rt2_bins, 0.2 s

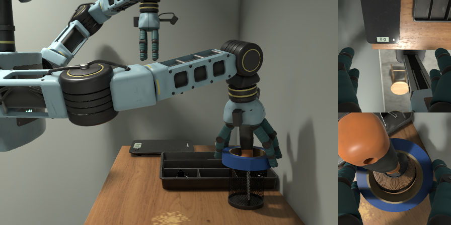R 650 -152 1021, 14 23 -96, 87 -50 1, 108, tips 19 -61 133, 19 63 133, -19 63 133, -19 -64 133. L 414 243 1229, 0 0 -100, 0 -100 0, 112, tips 19 66 131, 19 -66 131, -19 -66 131, -19 66 131. Camera 476 -940 1250, 0 99 -17, 100 0 -1

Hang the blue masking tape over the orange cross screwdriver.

0 128 127 132 128 128 128 10 128 128 128 128 128 128 128 128 128 128 128 128 128 128 128 128 128 128 0 128 128 128 128 128 128 128 128 128 128 128 128
